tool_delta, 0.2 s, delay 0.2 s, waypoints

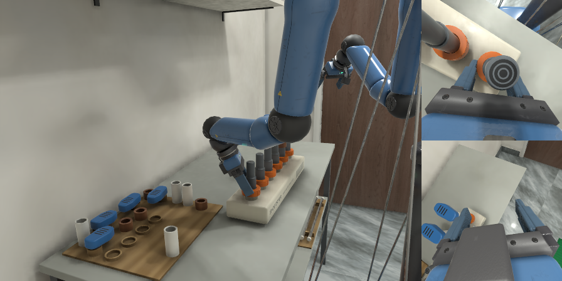R 476 173 1398, -14 71 69, 98 0 19, 94. L 102 441 1009, 45 89 -5, -11 0 -99, 58. Base. Camera 542, -1 27 96, 100 5 0

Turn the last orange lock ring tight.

R500499500501499500500 L500497501483500535512 B500501500
